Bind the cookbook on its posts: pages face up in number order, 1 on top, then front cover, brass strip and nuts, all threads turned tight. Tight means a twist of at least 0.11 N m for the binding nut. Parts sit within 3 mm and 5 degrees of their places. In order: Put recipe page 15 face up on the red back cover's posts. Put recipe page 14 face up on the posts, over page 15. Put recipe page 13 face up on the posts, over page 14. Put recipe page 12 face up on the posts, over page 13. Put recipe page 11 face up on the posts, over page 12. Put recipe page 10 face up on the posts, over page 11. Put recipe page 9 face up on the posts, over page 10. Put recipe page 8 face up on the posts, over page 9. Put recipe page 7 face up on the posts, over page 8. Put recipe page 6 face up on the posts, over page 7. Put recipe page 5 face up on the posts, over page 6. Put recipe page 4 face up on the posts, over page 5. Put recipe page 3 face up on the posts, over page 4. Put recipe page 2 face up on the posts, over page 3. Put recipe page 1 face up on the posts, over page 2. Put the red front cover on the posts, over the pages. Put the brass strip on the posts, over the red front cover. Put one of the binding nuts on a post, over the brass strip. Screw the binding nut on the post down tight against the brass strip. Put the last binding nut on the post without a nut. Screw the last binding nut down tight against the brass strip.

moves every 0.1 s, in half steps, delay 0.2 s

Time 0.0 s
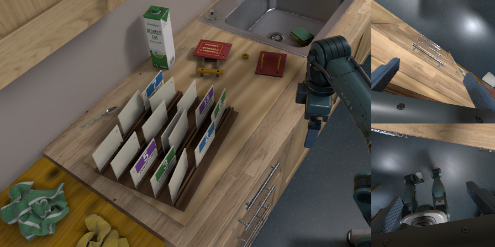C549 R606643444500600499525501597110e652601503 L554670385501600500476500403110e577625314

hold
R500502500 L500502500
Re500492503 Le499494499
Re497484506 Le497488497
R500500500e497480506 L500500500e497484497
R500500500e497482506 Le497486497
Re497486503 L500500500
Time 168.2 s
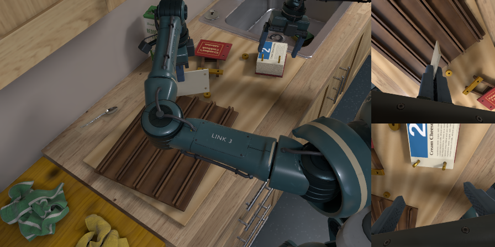C549 R551686475473596489596526496101e639633462 L476674438500600500498500600002e472638366

R504472452499486516500 L503500500500584500500
R503470450499486516500 L513500504504554496500
R503470450498486517500 L528498505507524487500
R503472453498486517500 L555494508511512480500e497504492
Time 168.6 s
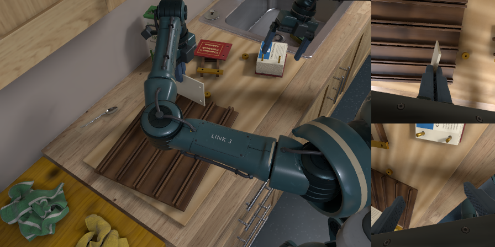C549 R552680464463592484592538506101e646633463 L476674438500600500565500576002e471638366

R503474456499488516500 L580492512515512473500e497506494
R502476458499488516500 L599490514517514470500e497516494
R499478460499488518500 L609490515517516470500e500518503
R495486465499488518500 L609490515517514470500e500516503
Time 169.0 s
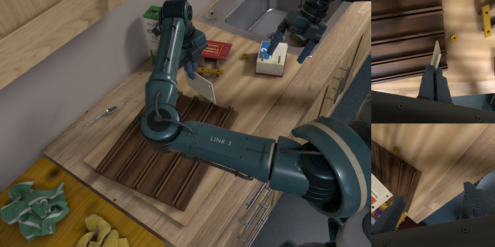C549 R552673453453586479585551516101e654633462 L490673441518598509575480563002e471640364

R491492466501488517500 L611490516519514471500
R489494471501488517500 L612488515520514470500
R491494475501488517500 L609486515522514471500
R495492479501490517500 L602486514522512471500
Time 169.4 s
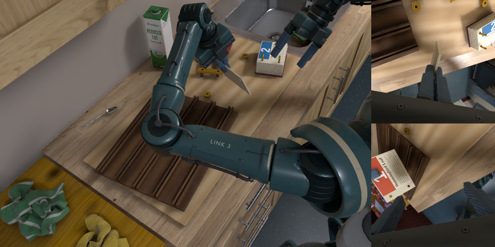C549 R551670445445580475577560522101e656636462 L511671444537591518575459552002e471643365

R498492484502492516500 L590488513522512471500
R500494492502494510500 L563492509518510478500e504524504
R498498496500496506500 L536494506514506485500e500510497
L517496502e498504496
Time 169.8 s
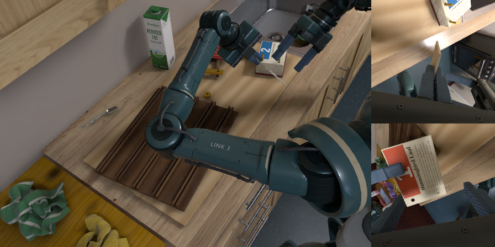C549 R550668441437572471566570529101e659639462 L536668447560575528567434535002e473651368

hold
R500498500 L500500500500500500500
hold
R499500499
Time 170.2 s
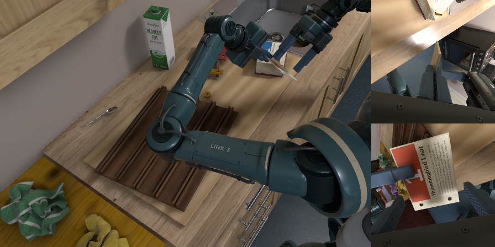C549 R550668440436571470564571530101e659640462 L539667448564571530564429530002e472652367

R493508496500498500500
R488514492500498503500e493502502
R486516492
R487514493501500501483
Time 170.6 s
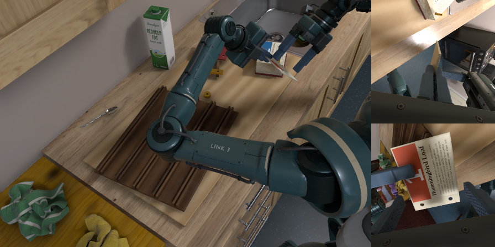C549 R549668440436571470564571530101e659640462 L539667448564571530564429530002e472652367

R493510496
R497504497
hold
hold
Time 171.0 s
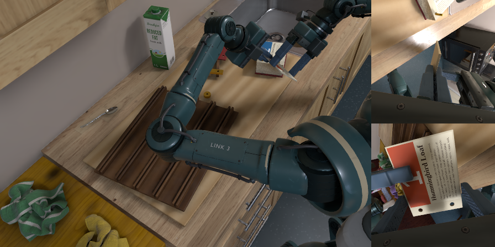C549 R547671438435570470563571531090e657641463 L539667448564571530564430530002e472651367

R500500500500500500493 L500498500500500500511
R500500500500500500504
hold
hold
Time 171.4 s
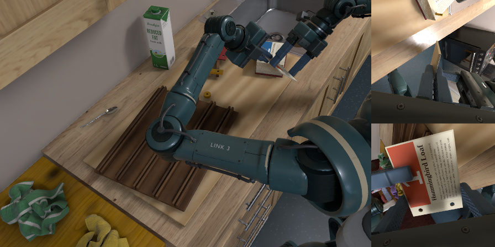C549 R547671438435570470563572531089e657641463 L539667448564571530564430530013e472651367

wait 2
L491494497500500500511
R499500501 L483484492
R500502506500504494500 L468468484499500501500
R502506513498508487500 L458462477497500506500
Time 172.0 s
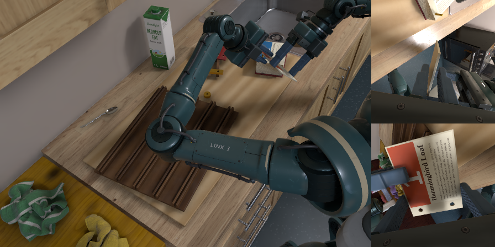C549 R547671438435570470563572531089e657641463 L538666447564571530564430530020e472651367

R504508523498512479500 L452472469492500517500
R505512535496516472500 L449488463488500527500
R506516549498520470500 L449504455484500532500
R506520561498520470500 L448518448483500533500
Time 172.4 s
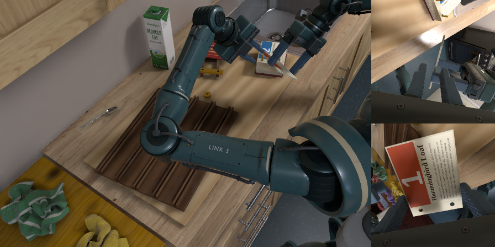C549 R547673442442577473573564525089e654638463 L529660442557577527570437533024e470646363

R505522573499520472500 L443524441485500533500e488478466
R507524583502522472500e483490498 L439524437485500533500e489478459
R508526587502524472500e460488498 L440526435484500534500
R506528590502524472500e455484496 L443530438483500533500
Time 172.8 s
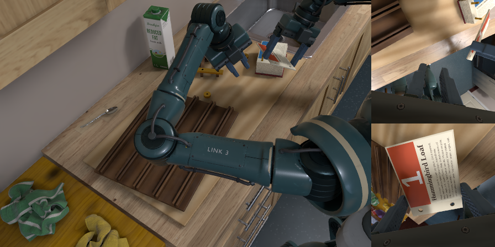C549 R548677457457588480588546511089e648634463 L516663430536592517583460539024e468641358

R506526590503522473500e447486494 L448528448483500533500
R507526586506522473500 L456526459484500532500
R507526578508524474500 L471516473488500527500
R506528566508524474500 L483506484492500520500
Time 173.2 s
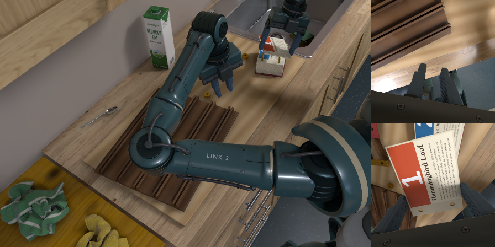C549 R550683476474596487596526496089e638632462 L504669417512599505590487542024e467639350

R506532555509524476500 L491502492
R506532544511524477500
R505522530509520481500
R503508517507514487500
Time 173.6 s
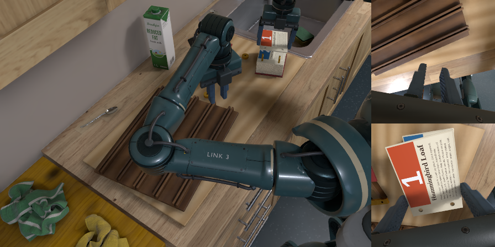C549 R552690490491600496597508478089e625632460 L501671414500600500591500543024e467638350

hold
hold
hold
R498506496
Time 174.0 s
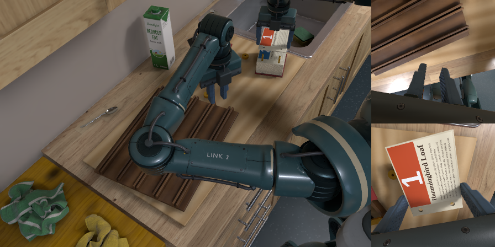C549 R552692494499600501596501471089e619633457 L501671414500600500591500543024e467638350

R497514489
R497516489
R497512492
R498512493
R500514497
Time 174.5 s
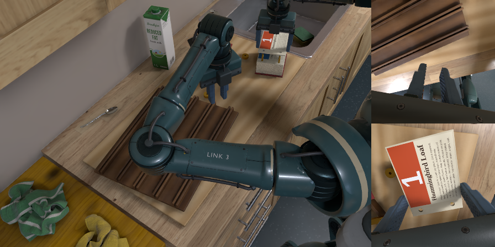C549 R552694492499600501596501471089e619634458 L501671414500600500591500543024e467638350

R500516500
R499516501
R500514500
R500512500
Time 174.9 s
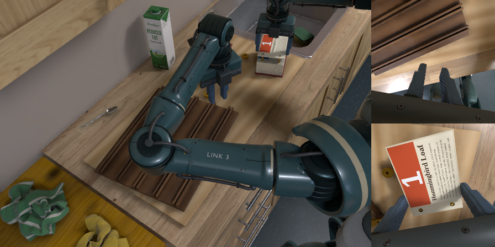C549 R551697491499600501596501471089e619635458 L501671414500600500591500543024e467638350

hold
hold
hold
R500506500
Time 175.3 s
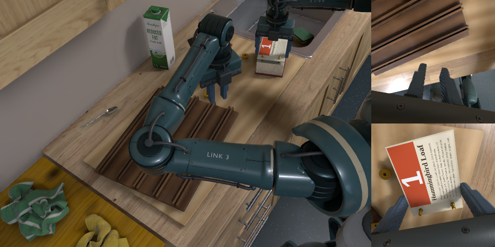C549 R551700491499600501596502471089e619636458 L501671414500600500591500543024e467638350

R500510500
R500512500
R500512500500500500512
hold
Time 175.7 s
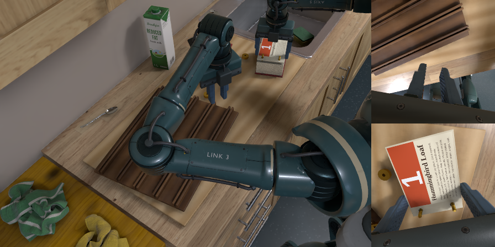C549 R551701491499600501596502471089e619637458 L501671414500600500591500543024e467638350

R500504500
hold
hold
hold
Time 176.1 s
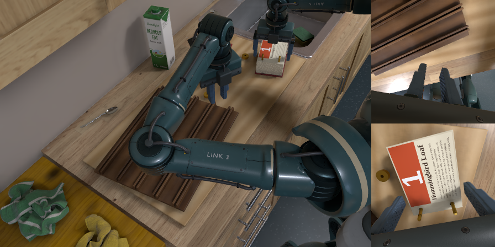C549 R551703491499600501596501471101e619638458 L501671414500600500591500543024e467638350

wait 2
R500490500
R500478500
R500462500
R501452499
R500456500
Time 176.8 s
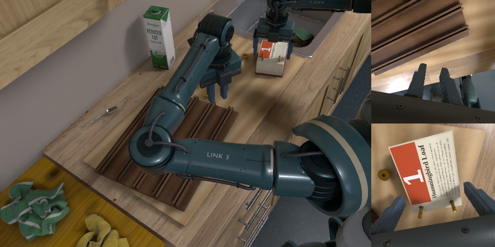C549 R551699491499600501596502471101e619635458 L501671414500600500591500543024e467638350

R500472500
hold
R500498500
hold
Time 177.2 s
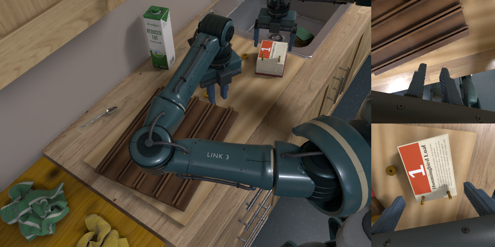C549 R551691491499600501596502471101e620632458 L501671414500600500591500543024e467638350

hold
R500500500 B500499502
B500497508
B499493517
B499489525
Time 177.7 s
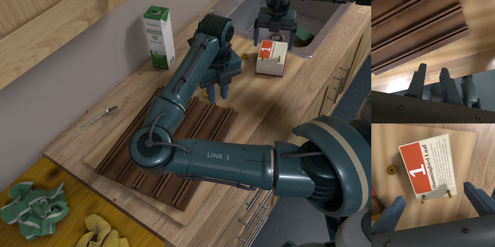C549 R551691491499600501596502471101e619632458 L501671413500600500590500543024e467638350

B499486534
B499483542
L500500500 B499479550
B499476556
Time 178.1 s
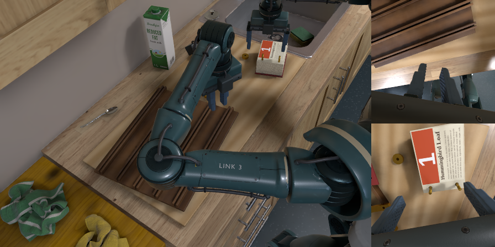C549 R542691487499600501598501481101e614632461 L500671405500600501585500552024e474638338

B499474561
B499473567
B499470573
B499469575
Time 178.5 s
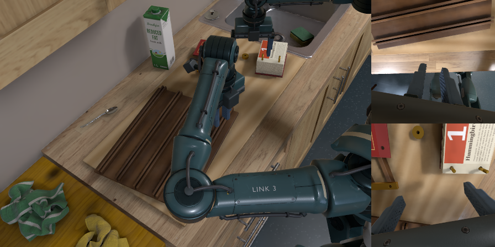C549 R530691480499600500600501497101e606632466 L502671392500600501576500565024e484638325

B499468577
B500467580
B500467580
B499467580
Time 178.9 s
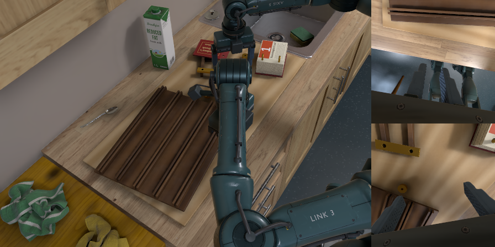C549 R514691466499600500598501521101e592632470 L507671374500600501559499581024e505638304

B499467580
B499468576
B499469574
B499471569
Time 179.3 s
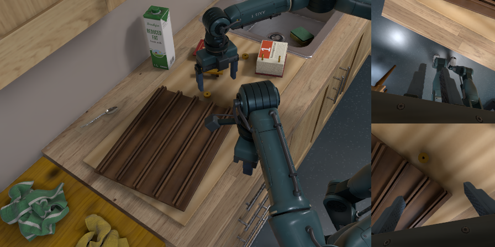C549 R500691446499600500588501547101e572632470 L519671355500600501534499594024e539638286

B499473565
B499476559
B499479552
B499482545
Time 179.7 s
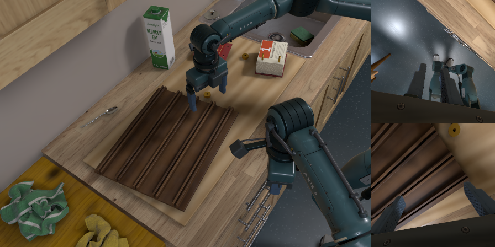C549 R493691429499600499577501563101e559632467 L530671344500600501515500599024e564638281

B499485537
B500488529
B500491521
B499495513
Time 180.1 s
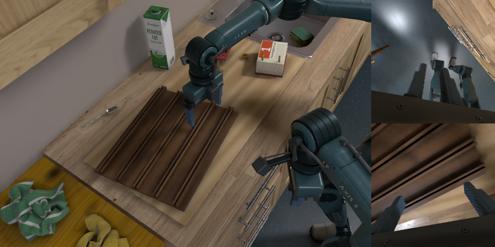C549 R491691418499600499569501572101e552632464 L538671338500600501503500600024e579638279

hold
hold
hold
hold
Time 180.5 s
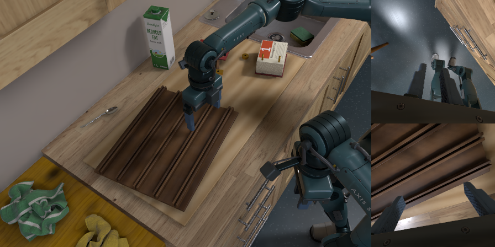C549 R491691416499600499568502574101e550632463 L539671337500600500500500600024e582638279

hold
R502490510500500500508
R505480524500498500500
R508480546500496500500
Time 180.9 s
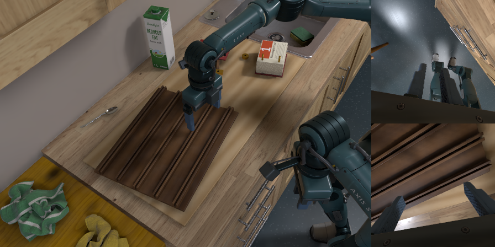C549 R491691416499600499568501574101e551632463 L539671337500600500501500600024e582638279

R512488566500494500500
R514494584500494500500
R517498596500492500500
R517500599501490499500
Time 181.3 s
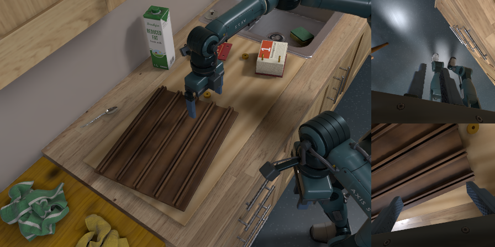C549 R493688428498600499565502576109e552630473 L539671337500600501501500600024e582638279

R516500600501488499500
R517500599500486500500
R519500600500484500500
R519500600501484499500
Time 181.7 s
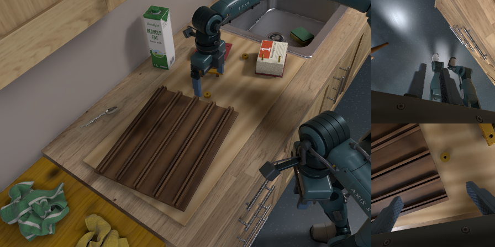C549 R497688450499600499559501581109e558630491 L539671337500600501501499600024e582638279

R517500599501486499500e538496553
R516500597501486499500
R517500596501484499500
R517500599501486499500
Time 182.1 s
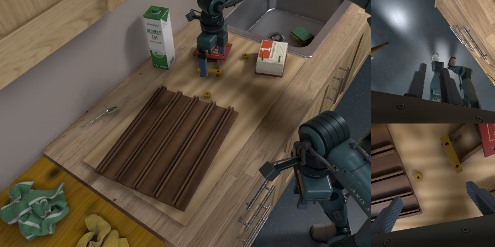C549 R501687472499600500549501587109e567630505 L539671337500600501501499600024e582638279

R517500599499488499500
R517506599500490500500
R517514596500490500500
R515532586500492500500
